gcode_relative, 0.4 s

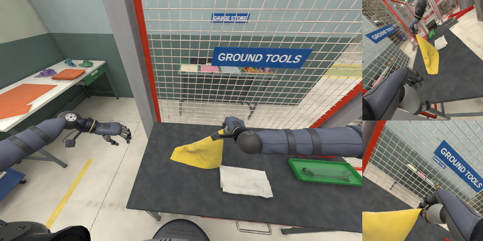R 538 -176 1119, 37 0 -93, 93 -1 37, 0, tips 14 49 123, 23 54 127, 3 45 124, -12 47 122, -28 49 109. L 454 331 1073, 6 -16 -99, -32 93 -17, 40, tips 15 -19 125, 21 -74 126, 4 -74 125, -13 -75 121, -27 -77 109. Base. Head 5 45. Camera 131 7 1577, 70 6 -71, 9 -100 0

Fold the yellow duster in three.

T1 G91 G1 X-0.7 Y-24.0 Z-5.0 A0.0 B0.0 C-1.2 S0.0
T2 G91 G1 X0.0 Y0.0 Z0.0 A0.0 B0.0 C0.0 S40.0
